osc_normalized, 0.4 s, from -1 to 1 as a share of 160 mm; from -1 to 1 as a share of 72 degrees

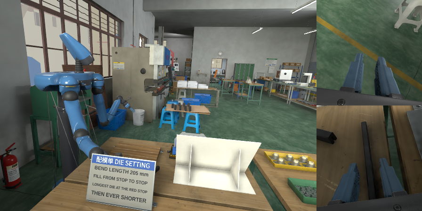R 687 -644 881, 79 6 -62, 7 -100 0, 36. L 355 556 935, 67 31 -68, 42 -91 0, 23. Base. Camera 940 -1450 1484, -14 96 -22, 99 15 4

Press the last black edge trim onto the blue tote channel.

[-0.001, 0.000, -0.004, 0.000, 0.000, 0.000, 1.00, 0.000, 0.000, 0.000, 0.000, 0.000, 0.000, 0.52, 0.000, 0.000, 0.000]
